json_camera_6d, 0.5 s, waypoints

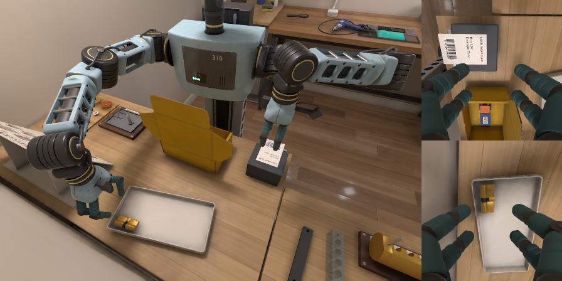R -278 165 541, 5 66 75, 28 -73 63, 47, tips 19 -32 130, 19 31 131, -19 31 131, -19 -31 131. L 178 -12 572, 3 67 75, -44 68 -59, 51, tips 19 34 131, 19 -34 131, -19 -34 131, -19 34 131. Base. Camera 647, -3 -67 -74
{"right": {"position": [-0.278, 0.165, 0.541], "rotation": [-0.960, -0.178, 0.216, 0.277, -0.728, 0.627], "gripper": 0.047, "thumb": [0.019, -0.032, 0.130], "index": [0.019, 0.031, 0.131], "middle": [-0.019, 0.031, 0.131], "ring": [-0.019, -0.031, 0.131]}, "left": {"position": [0.178, -0.012, 0.572], "rotation": [0.898, 0.310, -0.314, -0.440, 0.679, -0.587], "gripper": 0.051, "thumb": [0.019, 0.034, 0.131], "index": [0.019, -0.034, 0.131], "middle": [-0.019, -0.034, 0.131], "ring": [-0.019, 0.034, 0.131]}, "base": [0.000, 0.000, 0.000]}

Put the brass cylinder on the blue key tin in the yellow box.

{"right": {"position": [-0.268, 0.219, 0.603], "rotation": [-0.966, -0.175, 0.188, 0.255, -0.744, 0.618], "gripper": 0.047, "thumb": [0.019, -0.032, 0.130], "index": [0.019, 0.032, 0.131], "middle": [-0.019, 0.031, 0.131], "ring": [-0.019, -0.031, 0.131]}, "left": {"position": [0.178, -0.013, 0.572], "rotation": [0.898, 0.310, -0.313, -0.440, 0.678, -0.589], "gripper": 0.052, "thumb": [0.019, 0.034, 0.131], "index": [0.019, -0.034, 0.131], "middle": [-0.019, -0.034, 0.131], "ring": [-0.019, 0.034, 0.131]}, "base": [0.000, 0.000, 0.000]}
